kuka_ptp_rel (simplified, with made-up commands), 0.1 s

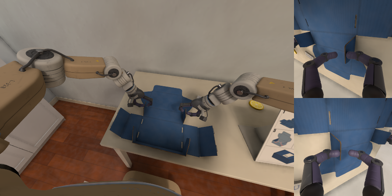R joints 89 24 -108 77 -44 12 58, 504 -109 855, 11 47 -88, 0 88 47, 19, tips 0 -15 127, 0 21 131. L joints 89 24 -109 75 -44 14 57, 504 113 853, 9 -46 -88, 2 89 -46, 20, tips 0 16 128, 0 -21 131. Torso joints 503. Base. Camera 121 17 1371, 65 15 -75, 22 -98 0

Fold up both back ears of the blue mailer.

R: PTP_REL {A1 -0.51, A2 -1.64, A3 0.14, A4 -1.00, A5 0.15, A6 -0.50, A7 0.52}
R: GRIP(23.9)
R: SET_thumb({thumb_x 0.0, thumb_y -1.7, thumb_z 1.0})
L: PTP_REL {A1 0.09, A2 -1.80, A3 -1.46, A4 -0.82, A5 1.52, A6 0.08, A7 1.37}
L: GRIP(23.8)
L: SET_thumb({thumb_x 0.0, thumb_y 0.9, thumb_z 1.5})
